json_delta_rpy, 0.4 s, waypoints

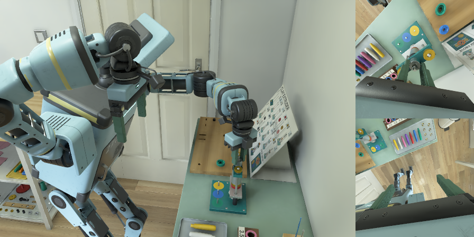R 328 -281 509, 0 0 -100, 0 -100 0, 110. L 574 38 201, 0 0 -100, 67 74 0, 27. Base. Camera 633 -846 904, -27 81 -52, 95 30 -2

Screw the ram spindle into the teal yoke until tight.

{"right": {"position": {"x": -0.2, "y": -0.2, "z": -0.1}}, "left": {"position": {"x": 0.2, "y": 0.0, "z": 0.0}, "grip": 0.38}, "base": {"forward": 0.0, "left": 0.1, "turn_left": 0.0}}
